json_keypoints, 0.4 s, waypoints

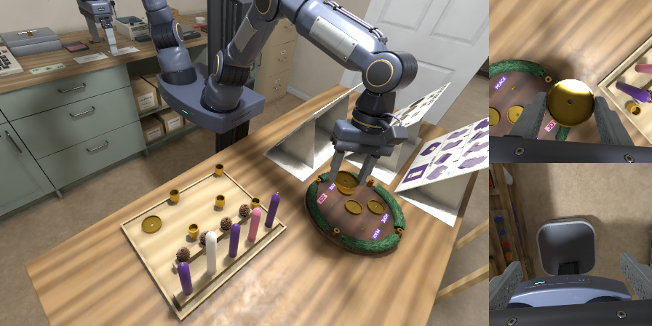R 373 -57 336, 0 0 -100, 0 -100 0, 110. L 222 741 263, 17 13 -98, 63 -78 0, 53. Base. Camera 667 812 643, -55 -46 -69, -70 71 9
{"right": {"points": [373.0, -56.9, 456.2, 372.7, 7.9, 336.2, 372.7, -122.1, 336.3]}, "left": {"points": [201.8, 725.2, 380.3, 244.5, 712.3, 263.0, 198.9, 769.1, 262.8]}, "base": [0.0, 0.0, 0.000]}

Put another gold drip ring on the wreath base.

{"right": {"points": [372.9, -57.3, 456.2, 372.7, 7.7, 336.2, 372.7, -122.3, 336.2]}, "left": {"points": [126.0, 784.1, 263.8, 164.9, 776.0, 146.2, 125.0, 824.7, 146.6]}, "base": [-0.1, 0.1, 0.000]}
